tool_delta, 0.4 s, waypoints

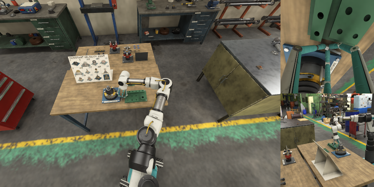R -197 973 612, -20 97 -11, -12 -13 -98, 9, tips 0 -11 199, 9 6 199, -9 6 199. Base. Head -76 56. Camera 986, 0 83 55, 100 0 0

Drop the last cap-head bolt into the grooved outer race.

R491501424538502461491t500512496i487489494m513488494 B500500500
